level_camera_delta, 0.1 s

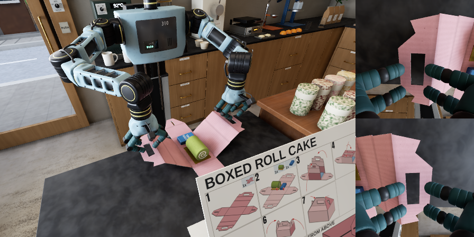R -117 435 440, 0 100 0, -89 0 -45, 24, tips 19 -20 109, 19 20 110, -19 20 110, -19 -20 109. L 195 435 599, 0 100 0, -89 0 -45, 24, tips 19 20 109, 19 -20 109, -19 -20 109, -19 20 109. Base. Camera 522, -2 59 81, 100 4 0

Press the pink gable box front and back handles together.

R499479499500500500501t500500500i500500500m500500500r500500500 L501479500500500500501t500500500i500500500m500500500r500500500
